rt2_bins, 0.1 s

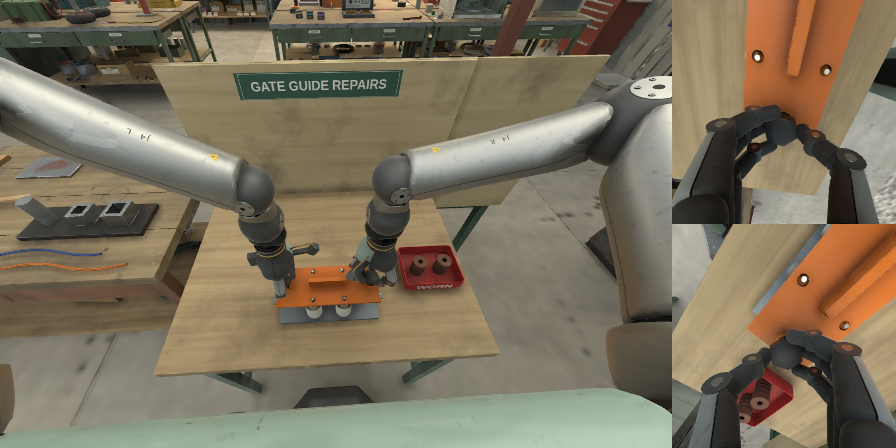R 415 -114 964, -1 0 -100, 68 73 0, 31, tips 0 -22 145, 23 12 143, 0 26 147, -23 15 144. L 415 110 964, 1 1 -100, -99 -10 -1, 31, tips 0 22 144, 23 -13 144, 0 -27 147, -23 -14 145. Base. Camera 131 -5 1521, 64 -4 -77, -6 -100 0

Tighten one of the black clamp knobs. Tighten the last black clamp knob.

0 128 128 129 128 128 89 222 128 128 128 128 128 128 128 128 128 128 128 128 128 128 128 128 128 128 221 128 128 128 128 128 128 128 128 128 128 128 128 128 128 128
